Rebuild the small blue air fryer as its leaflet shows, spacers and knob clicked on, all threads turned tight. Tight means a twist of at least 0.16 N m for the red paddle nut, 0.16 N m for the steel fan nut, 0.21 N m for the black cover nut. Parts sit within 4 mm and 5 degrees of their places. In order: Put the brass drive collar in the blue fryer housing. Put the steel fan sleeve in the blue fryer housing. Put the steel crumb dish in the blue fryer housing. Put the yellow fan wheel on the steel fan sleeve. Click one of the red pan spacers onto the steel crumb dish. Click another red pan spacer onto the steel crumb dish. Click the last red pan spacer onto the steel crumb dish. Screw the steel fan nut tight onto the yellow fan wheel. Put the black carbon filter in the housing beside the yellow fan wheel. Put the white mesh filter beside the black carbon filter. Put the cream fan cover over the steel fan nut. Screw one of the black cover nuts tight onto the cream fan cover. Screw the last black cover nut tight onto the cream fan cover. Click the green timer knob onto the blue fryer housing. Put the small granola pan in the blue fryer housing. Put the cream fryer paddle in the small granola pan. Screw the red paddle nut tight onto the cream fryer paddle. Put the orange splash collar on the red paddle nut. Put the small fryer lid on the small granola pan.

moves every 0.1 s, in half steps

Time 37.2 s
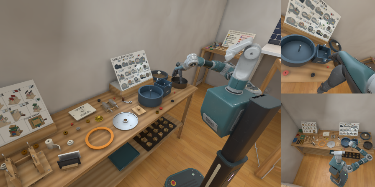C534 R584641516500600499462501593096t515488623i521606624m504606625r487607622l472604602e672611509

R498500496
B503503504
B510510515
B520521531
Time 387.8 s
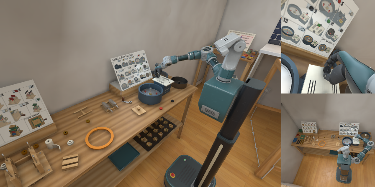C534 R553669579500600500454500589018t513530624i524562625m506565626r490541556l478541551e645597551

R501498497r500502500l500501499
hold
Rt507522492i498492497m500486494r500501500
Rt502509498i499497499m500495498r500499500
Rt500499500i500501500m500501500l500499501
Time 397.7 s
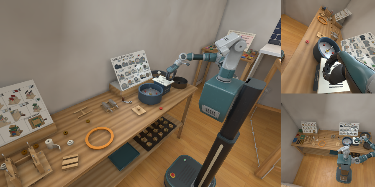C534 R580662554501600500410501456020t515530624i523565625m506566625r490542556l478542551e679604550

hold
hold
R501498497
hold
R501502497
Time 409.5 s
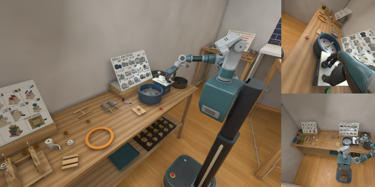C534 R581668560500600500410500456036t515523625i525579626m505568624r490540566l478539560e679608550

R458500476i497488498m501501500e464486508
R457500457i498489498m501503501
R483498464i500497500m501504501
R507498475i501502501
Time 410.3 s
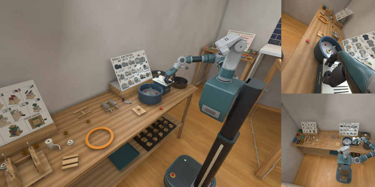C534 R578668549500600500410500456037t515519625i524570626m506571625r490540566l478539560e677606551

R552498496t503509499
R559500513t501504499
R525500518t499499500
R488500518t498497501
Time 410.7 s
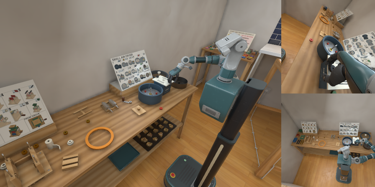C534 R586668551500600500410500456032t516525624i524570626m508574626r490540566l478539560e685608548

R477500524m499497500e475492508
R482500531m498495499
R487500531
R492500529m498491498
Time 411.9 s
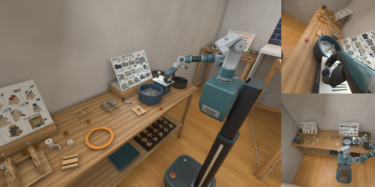C534 R578668552500600500410500456037t512518625i523570626m506570625r490540566l478539560e676606551

R501498470t505506499
R515498479t505508499
R552500496t503508499
R559500513t500503499
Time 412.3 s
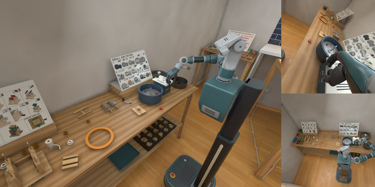C534 R584669550500600500410500456030t517525624i523570625m506570625r490540566l478539560e682606549

R525498518t498499500
R489500520t498497501
R477500524
R482500531m498496499
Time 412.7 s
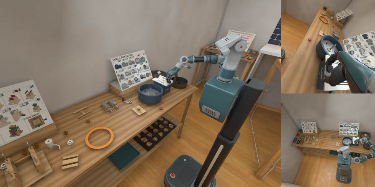C534 R583668554500600500410500456036t515523625i523570625m507576627r490540566l478539560e682607549

R487500531m498493498
R492500529m499491498
R498500531e486494503
R486500512i499492499
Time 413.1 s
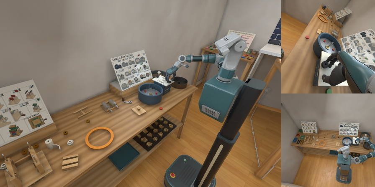C534 R581668560500600500410500456036t515523625i524579626m506568625r490540566l478539560e679607550

R459500478i499488499m500501501
R457500457i499489499m500503501
R481498463i500497500
R507496475i500502500
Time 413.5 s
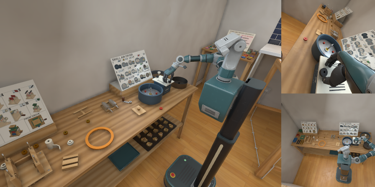C534 R576669554500600500410501456036t512518625i523567625m506570626r490540566l478539560e674606551

R515498474t503505499
R511498469t504506499i500503500
R502500469t505507499
R515500479t504508499
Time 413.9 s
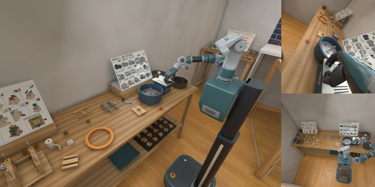C534 R578669549500600500410500456035t516521625i524571625m506571626r490540566l478539560e677606550

R550500497t502508499
R559498513t500502500e552504483
R525498518t499498500e519502494
R489500520e485500506
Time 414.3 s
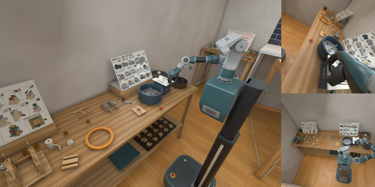C534 R586668551500600500410500456033t516525624i524571625m507574626r490540566l478539560e685607548

R478502526e475496508
R482500531t499499500m499495498e481498506
R486500529m499492498
R492498529m499491497
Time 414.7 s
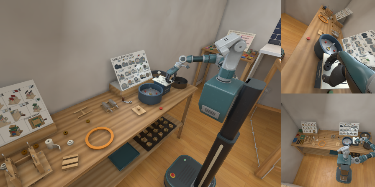C534 R582669557500600500410500456036t515523624i525576626m507573626r490540566l478539560e680606550

R498498531i499496500m499492498
R486500512i499492499
R458500476i498488499m500501501
R457500457i499489498m500503501
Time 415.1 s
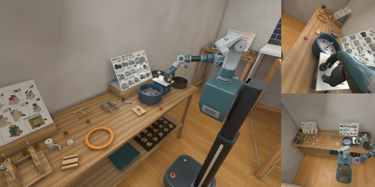C534 R577669557500600500410500456031t515523624i524570625m506568624r490540566l478539560e676606551

R482498462i499497499m501504501
R509498475i500502500
R515500474t503505500e516496496
R510498470t504506500
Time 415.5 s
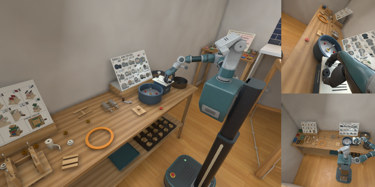C534 R578669552500600500410500456037t512518624i523570625m507571625r490540566l478539560e676606551

R501498470t505507500
R503500481
R515500505t502507499i500499500m500499500
R519498520t499503499i500501500m499500500
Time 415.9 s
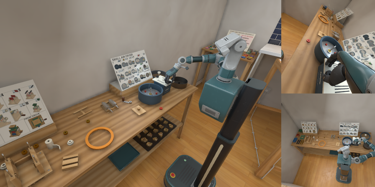C534 R580669551500600500410500456031t517525624i523570625m507571625r490540566l478539560e678605550

R509498522
R499500513t499498500
R495500504
Rm501500500
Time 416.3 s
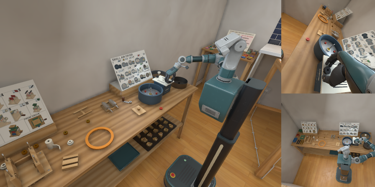C534 R580669554500600500410500456033t515524624i523571625m506571625r490540566l478539560e678606550

hold
hold
hold
hold
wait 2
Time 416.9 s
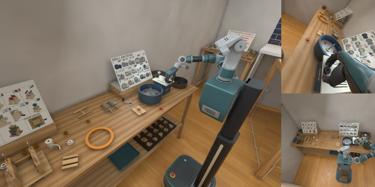C534 R580669554500600500410500456033t515523624i523571625m507571625r490540566l478539560e678606550

hold
hold
hold
hold
R500500500t500502500i500498500m500498500
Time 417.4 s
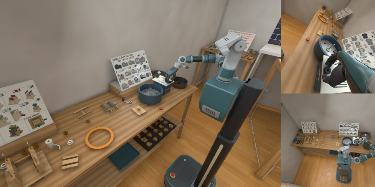C534 R580669554500600500410500456033t515523624i523571625m507571625r490540566l478539560e678606550

R499500503t500504500i500496500m500495500
hold
R499498498500504500500t500503500i500496500m500495500
R500498496500522500500t500503500i500496500m500495500
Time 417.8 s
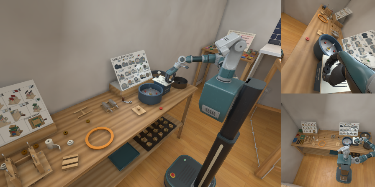C534 R580669554500600500410500457025t515527624i523567625m507566625r490540566l478539560e678606550

R500498496500542500500t500498500i500496500m500495500
R500498496501552502500i500496500m499500500e524484490
R501498497501554502500t500505499i500499500m499497499
R502498499500556500500t501518495i499494498m499491496r500500498l501500498
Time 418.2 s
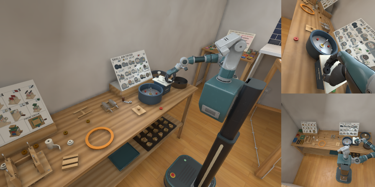C534 R580669554500600500401500490024t515526624i524564625m506565626r490540566l478539560e683603549

R502500499500556500500t503529490i498488495m499485493r500500497l501500497
R501500497500556500500i498487495
R501498497500556500500t502524492r500500497l501500497
R499498498500554500500i498487496m500486494r500500497
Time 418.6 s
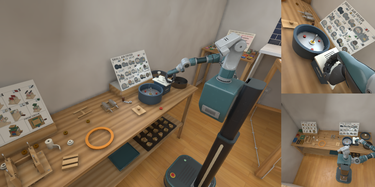C534 R580669554500600500404500529018t516531623i524564625m505564625r490540563l479539557e684602548

R499498498500554500500t502524491l501500498e484490504
R499498498501556502500i497486495r500500497l500500498
R499498498501556502500t502525490m500486494l500500498
R499498498500556500500t502527489i497485495m500485494r500500497l500500498
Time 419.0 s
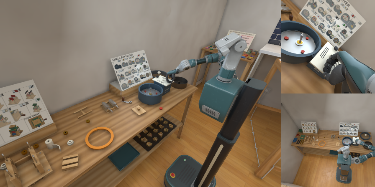C534 R580669554500600500423499564018t515531623i524564625m505563625r491540560l479539554e679600549

R499498498500556500500t503527489r499501498l500501498e461486509
R499498498500556500500
R501498497500556500500
R501500497500556500500r500501499l500501499
